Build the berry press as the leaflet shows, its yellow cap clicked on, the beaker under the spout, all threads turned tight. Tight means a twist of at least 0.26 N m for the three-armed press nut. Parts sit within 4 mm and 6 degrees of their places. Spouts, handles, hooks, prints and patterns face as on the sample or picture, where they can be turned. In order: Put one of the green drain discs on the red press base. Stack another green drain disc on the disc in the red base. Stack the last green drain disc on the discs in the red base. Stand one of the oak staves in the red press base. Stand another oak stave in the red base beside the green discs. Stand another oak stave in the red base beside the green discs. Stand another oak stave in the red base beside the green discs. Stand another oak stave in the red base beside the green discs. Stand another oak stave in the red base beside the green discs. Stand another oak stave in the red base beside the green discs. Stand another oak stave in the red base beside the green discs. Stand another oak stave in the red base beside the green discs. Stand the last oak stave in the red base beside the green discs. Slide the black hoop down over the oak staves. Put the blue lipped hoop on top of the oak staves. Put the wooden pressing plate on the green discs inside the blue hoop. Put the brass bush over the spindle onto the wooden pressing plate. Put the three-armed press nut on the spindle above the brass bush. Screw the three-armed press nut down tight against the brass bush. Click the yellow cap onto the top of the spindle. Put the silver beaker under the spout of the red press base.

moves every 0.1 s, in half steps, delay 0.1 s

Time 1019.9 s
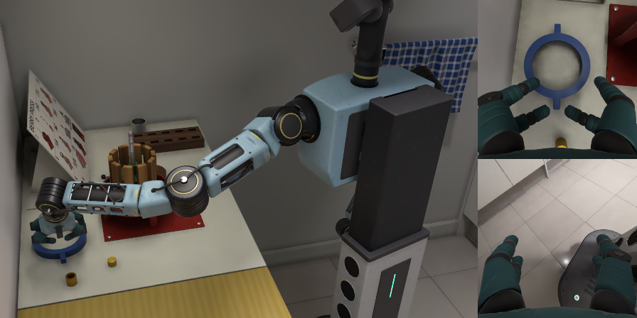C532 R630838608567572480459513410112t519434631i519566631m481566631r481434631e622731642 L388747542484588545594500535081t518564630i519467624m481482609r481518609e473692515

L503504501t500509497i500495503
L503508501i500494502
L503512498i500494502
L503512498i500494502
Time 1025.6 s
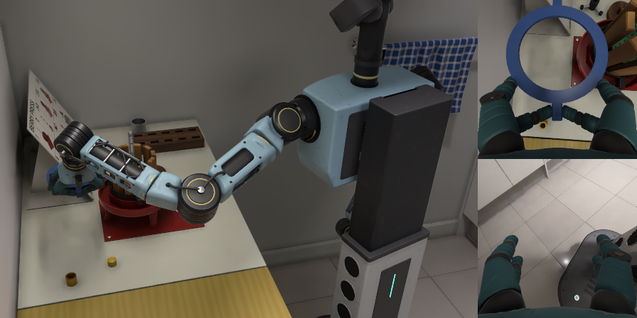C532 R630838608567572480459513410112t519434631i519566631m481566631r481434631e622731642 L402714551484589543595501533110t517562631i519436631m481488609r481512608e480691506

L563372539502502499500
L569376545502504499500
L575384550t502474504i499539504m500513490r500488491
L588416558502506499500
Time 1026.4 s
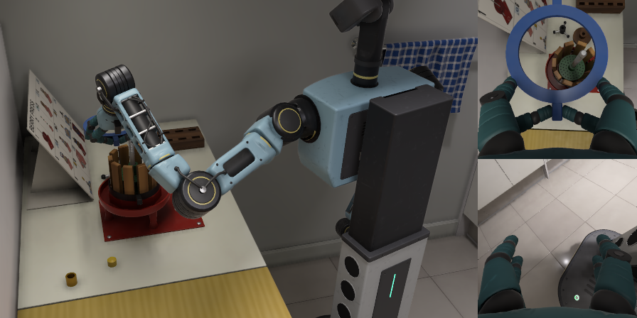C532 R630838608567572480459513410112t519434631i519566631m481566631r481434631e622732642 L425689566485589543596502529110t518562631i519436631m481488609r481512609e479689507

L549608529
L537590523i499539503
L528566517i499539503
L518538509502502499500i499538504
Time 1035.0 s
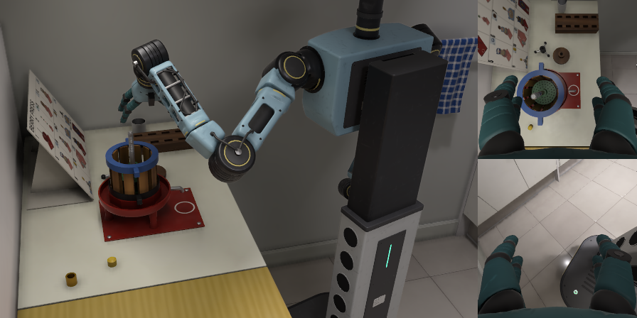C532 R635818638567572480459513410112t519434631i519566631m481566631r481434631e626712672 L441681592487587547596500527112t518566631i519434631m481434631r481566631e497680530

B516486500
hold
hold
hold
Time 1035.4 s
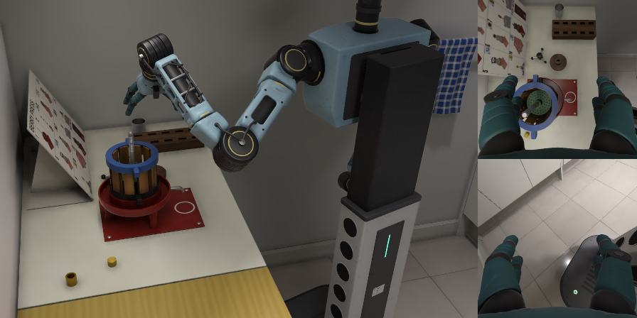C532 R636818648567572480459513410112t519434631i519566631m481566631r481434631e628712682 L443681602487587547596500527112t518566631i519434631m481434631r481566631e499680540

hold
hold
hold
hold
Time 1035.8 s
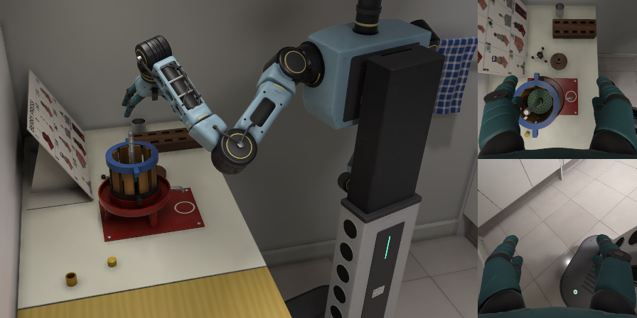C532 R636818648567572480459513410112t519434631i519566631m481566631r481434631e628712682 L442682601487587547596500527112t518566631i519434631m481434631r481566631e499680540

hold
hold
hold
hold
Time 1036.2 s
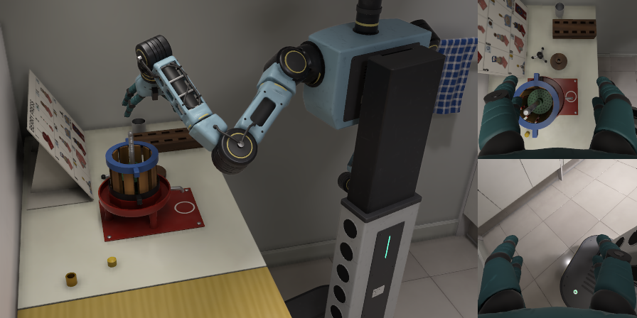C532 R636818647567572480459513410112t519434631i519566631m481566631r481434631e628712682 L442682601487587547596500527112t518566631i519434631m481434631r481566631e499680540

hold
hold
L499510513504494502500t500496500i500505500m500506500r500495500
L496526529508488504500t500487500i500512500m500513500r500488500
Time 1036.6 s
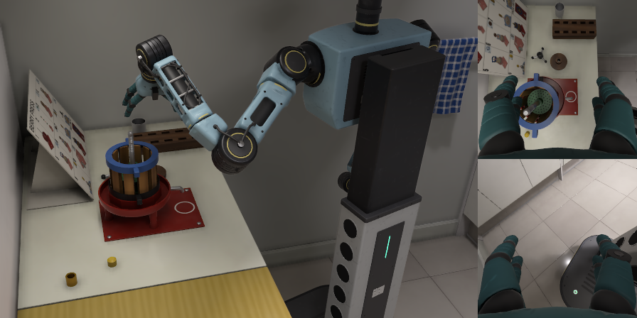C532 R636818648567572480459513410112t519434631i519566631m481566631r481434631e628712682 L442682601487587547596500527112t518566631i519434631m481434631r481566631e499680540

L488548557514478507500r500488500
L483566577518470509500t500488500i500511500m500512500r500489500
L478580592522462511500t500488500i500510500m500512500r500489500
L478586600525460512500t500488500i500511500m500512500r500489500
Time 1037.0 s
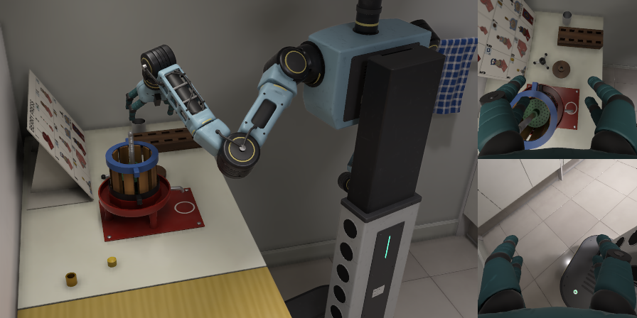C532 R636818648567572480459513410112t519434631i519566631m481566631r481434631e628712682 L440689610478583551592501538088t518551631i519447632m481448631r481553631e501683541

L480594598526460514500t500488500i500511500m500512500r500489500
L483600592525464515500t500488500i500510500m500512500r500489500e530540516
L488610578519470514500t500494500i500511500m500511500r500489500e531540517
L492620566516474513500t500495500i500511500m500505500r500490500e534542521
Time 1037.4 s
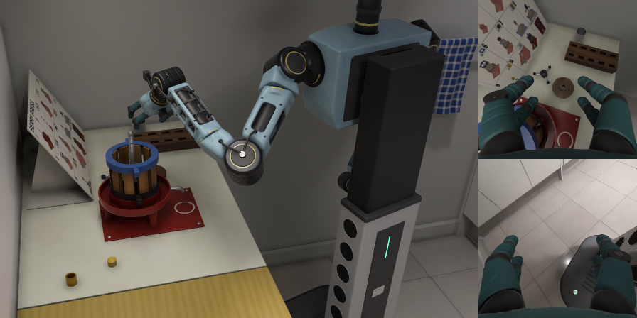C532 R636818648567572480459513410112t519434631i519566631m481566631r481434631e628712682 L436702623464576554583500555064t518538631i519457632m481461631r481542631e505689543

L494628555512478511500t500497500i500504500m500505500r500495500e535546527
L495632549512480511500t500497500i500505500r500496500e538552535
L497630546511484509500t500497499i500505499m500506499r500495499
L498620540508486509500t500491498i500515497m500514497r500486497
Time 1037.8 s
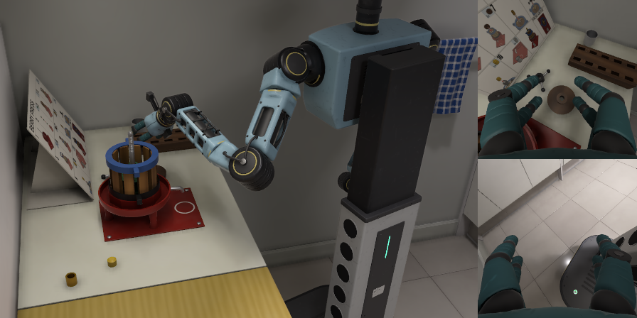C532 R636818648567572480459513410112t519434631i519566631m481566631r481434631e628712682 L433724634451568554574500567050t518532631i519466632m481468631r481533631e510696547

L501596533507488507500t500499500i500501500m500499500r500499500
L501570523t500502501m500497501
L503540515502494503500r500506501
Li500497500
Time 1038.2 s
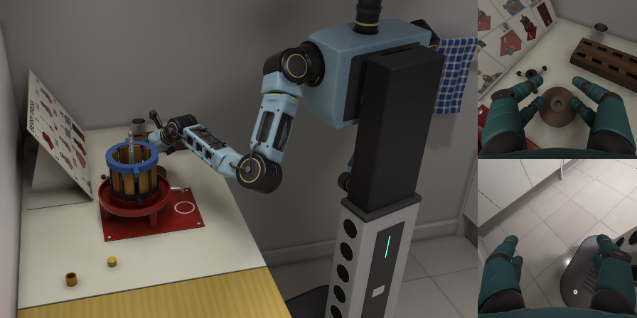C532 R636818648567572480459513410112t519434631i519566631m481566631r481434631e628712682 L433738638446565554570500571042t518529631i519471631m481472631r481528631e515704553

L501506502
Lm500499500
hold
hold
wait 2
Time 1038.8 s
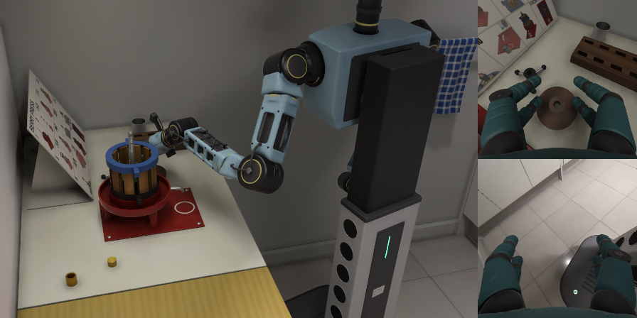C532 R636818648567572480459513410112t519434631i519566631m481566631r481434631e628712682 L433741639445564553569500572046t518531631i519469631m481469631r481531631e516705555

L503512501
L504528499
L504546499
L503554498
L503550498
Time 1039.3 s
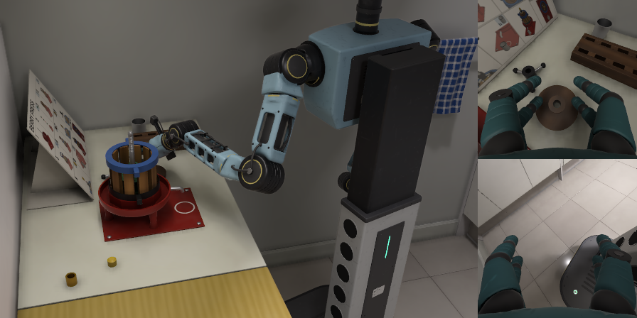C532 R636818648567572480459513410112t519434631i519566631m481566631r481434631e628712682 L433744639445564553569500572046t518531631i519469631m481469631r481531631e517706556

L503540498
L504526499
hold
hold
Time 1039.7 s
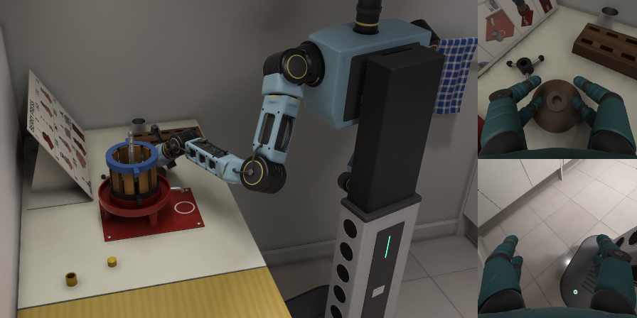C532 R636818648567572480459513410112t519434631i519566631m481566631r481434631e628712682 L433751639445564553569500572046t518531631i519469631m481469631r481531631e518707557

hold
hold
Lt500491500i500509500m500512501r500489501
Lm500516498r500485498
Lm500516497r500485498
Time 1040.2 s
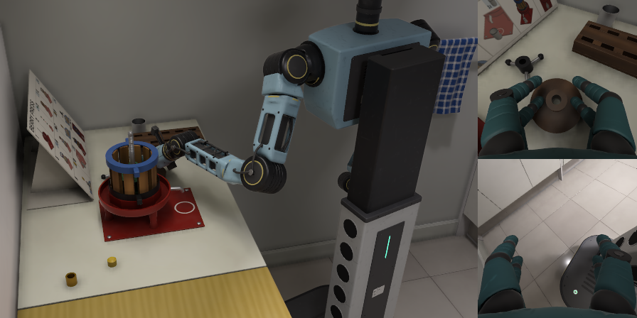C532 R636818648567572480459513410112t519434631i519566631m481566631r481434631e628712682 L433752639445564553569500572039t518527631i519472631m481473632r481527632e518707557

Lm500518495r500484496
Lm500518494r500482495
Lr500482494
L502498499
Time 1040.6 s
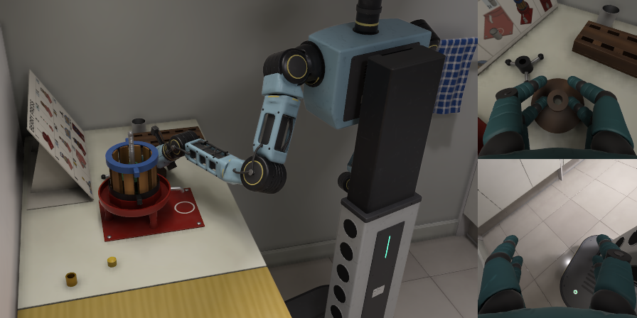C532 R636818648567572480459513410112t519434631i519566631m481566631r481434631e628712682 L433752639445564553569500572029t518522631i519477631m481478631r481523631e518707557

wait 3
L501478497e493492490
L501456494e490486482
L500420483
L500392468
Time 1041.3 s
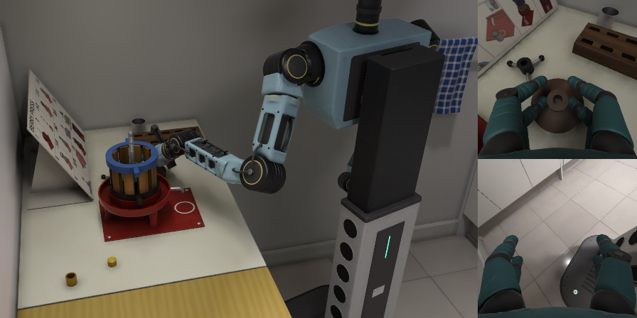C532 R636818648567572480459513410112t519434631i519566631m481566631r481434631e628712682 L433751639445564553569500572029t518522631i519477631m481478631r481523631e518706556

L499370460
L500362454
L499358452e486456454
L499358452e483456458
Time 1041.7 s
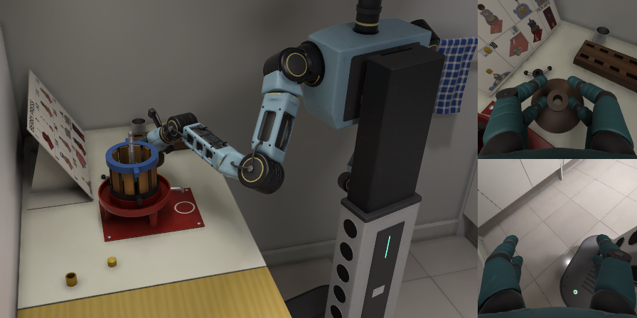C532 R636818648567572480459513410112t519434631i519566631m481566631r481434631e628712682 L432732634445564553569500572029t518522631i519477631m481478631r481523631e516701550

L498356451e482458464
L498358448e482462471
L497362439e486468476
L498366429e488472479
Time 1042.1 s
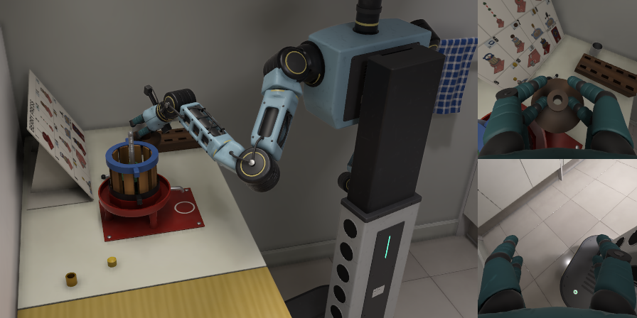C532 R636818648567572480459513410112t519434631i519566631m481566631r481434631e628712682 L432710626445564553569500572029t518522631i519477631m481478631r481523631e514694544

L497374417e495476482
L497382407e497480485
L495390397e498482487
L495402390e499486488
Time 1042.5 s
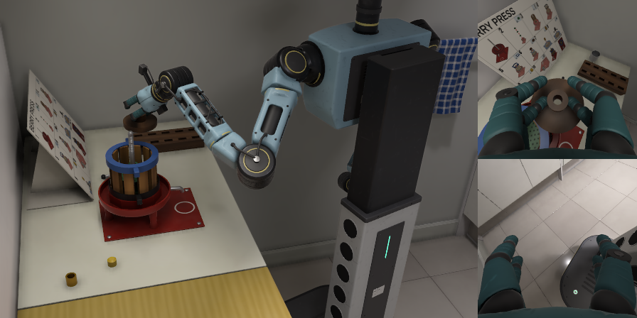C532 R636818648567572480459513410112t519434631i519566631m481566631r481434631e628712682 L431690614445564553569500572029t518522631i519477631m481478631r481523631e512690541

L493432384e510494490
L493464384e523502494
L494494402e528506495
L498510429
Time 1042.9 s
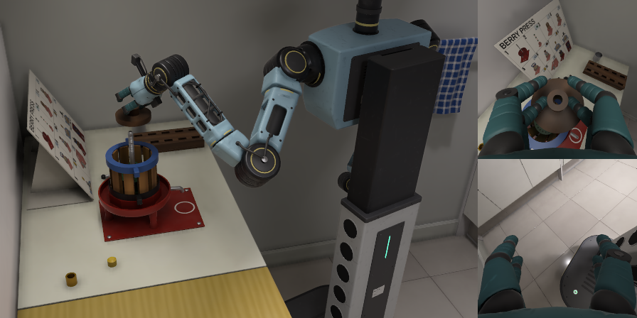C532 R636818648567572480459513410112t519434631i519566631m481566631r481434631e628712682 L429678596445564553570500572029t518522631i519477631m481478631r481523631e513689539

L499514460
hold
hold
hold
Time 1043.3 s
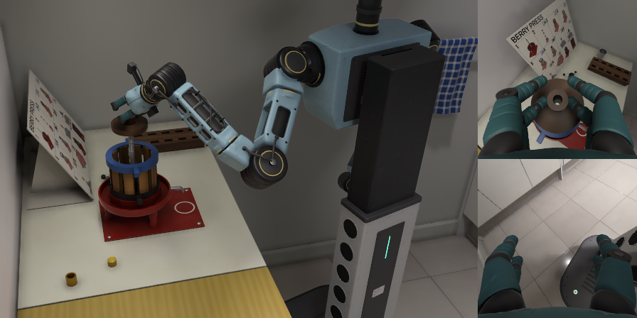C532 R636818648567572480459513410112t519434631i519566631m481566631r481434631e628712682 L428680588445564553570500572029t518522631i519477631m481478631r481523631e517690539

hold
L504506499
L506516498
L504524499
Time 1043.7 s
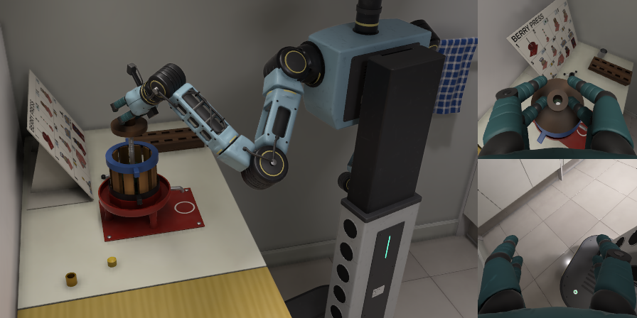C532 R636818648567572480459513410112t519434631i519566631m481566631r481434631e628712682 L428681587445564553569500572029t518522631i519477631m481478631r481523631e517690539

L504530499
L503544501
L503562501
L503584501
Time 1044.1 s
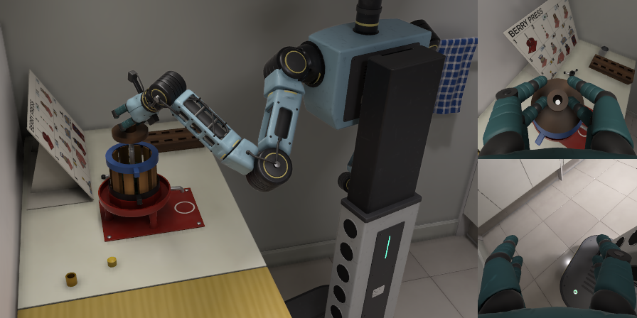C532 R636818648567572480459513410112t519434631i519566631m481566631r481434631e628712682 L429685587445564553569500572029t518522631i519477631m481478631r481523631e520692540

L506598501
L504594499
L504580499
L503558501
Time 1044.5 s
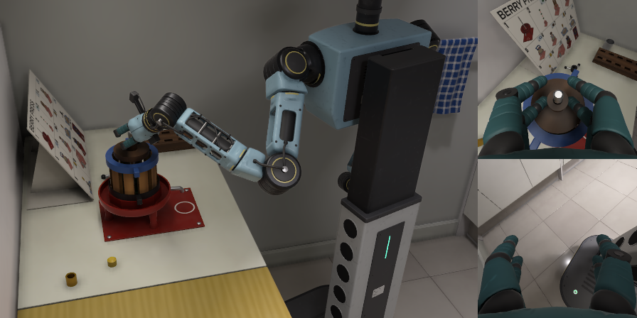C532 R636818648567572480459513410112t519434631i519566631m481566631r481434631e628712682 L429701587445564553569500572029t518522631i519477631m481478631r481523631e526697543

L504540502
L503524501
hold
hold
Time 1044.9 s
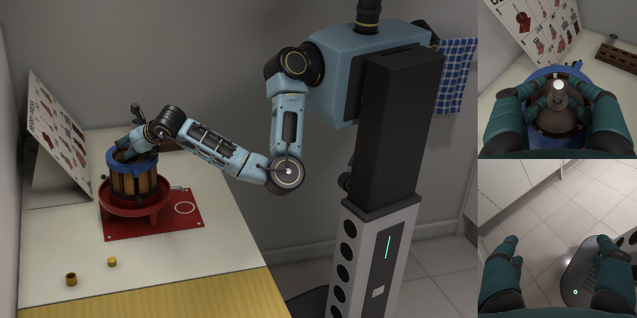C532 R636818648567572480459513410112t519434631i519566631m481566631r481434631e628712682 L429707587445564553569500572029t518522631i519477631m481478631r481523631e529699545

hold
Lm500513496r500487496
Lm500504499r500495499
Lt500501500i500499500m500499500r500501500
Lt500504500i500496500m500497500r500503500
Lt500506500i500494500m500495500r500505500
Lt500506500i500494500m500493500r500507500
Lm500495500r500504500
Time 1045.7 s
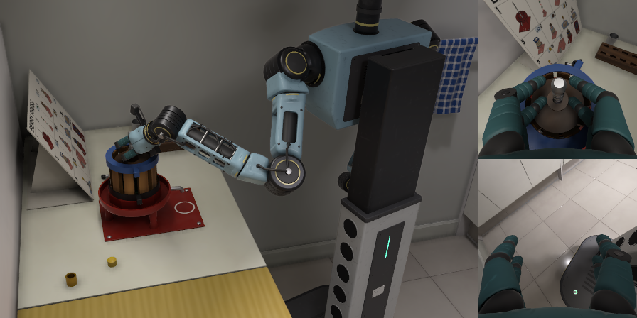C532 R636818648567572480459513410112t519434631i519566631m481566631r481434631e628712682 L429708587445564553569500572035t518526631i519474631m481475631r481526631e530699545

hold
L504496499
L512484492
L520470484
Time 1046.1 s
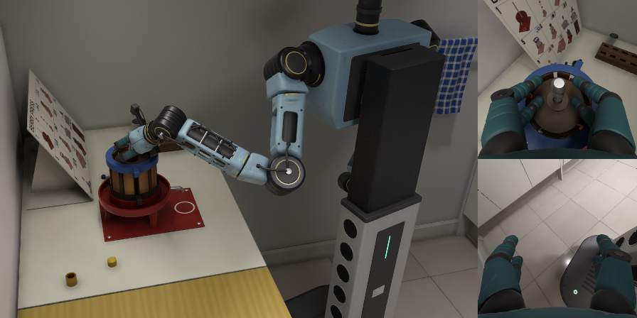C532 R636818648567572480459513410112t519434631i519566631m481566631r481434631e628712682 L429708587445564553569500572042t518529631i519471631m481470631r481530631e530699545

L531448474
L535430466500498500500
L523410460502494499500e499472474
L503404454500486500500
